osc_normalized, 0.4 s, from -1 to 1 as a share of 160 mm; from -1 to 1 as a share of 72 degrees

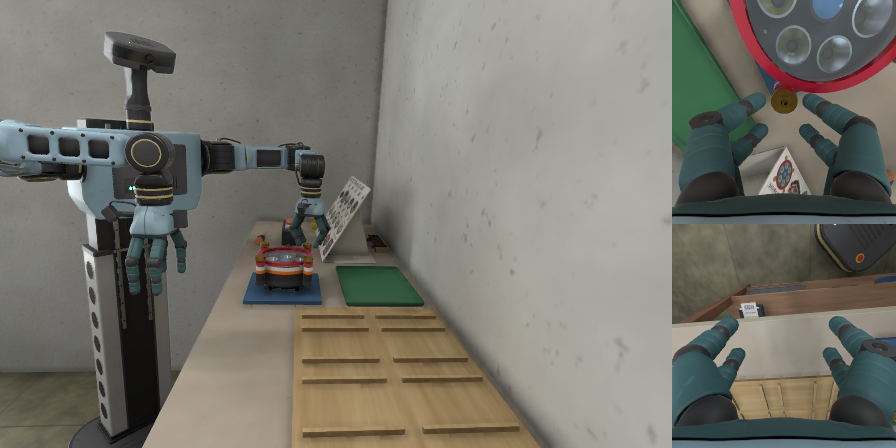R 501 -163 162, 2 0 -100, -66 75 -1, 87, tips 19 -52 131, 19 52 131, -19 52 131, -19 -52 131. L 413 317 122, 1 0 -100, -91 -42 -1, 34, tips 18 26 131, 19 -25 131, -19 -25 131, -19 25 131. Base. Camera 1146 -446 422, -62 75 -23, 76 65 5

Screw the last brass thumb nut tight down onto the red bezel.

[0.000, 0.000, 0.000, 0.000, 0.000, 0.000, -0.57, 0.000, 0.000, 0.000, 0.000, 0.000, 0.000, 0.000, 0.000, 0.000, 0.000, 0.000, 0.000, -0.042, -0.090, 0.000, 0.001, 0.000, 0.688, 0.38, 0.000, 0.000, 0.000, 0.000, 0.000, 0.000, 0.000, 0.000, 0.000, 0.000, 0.000, 0.000, 0.000, 0.000, 0.000]
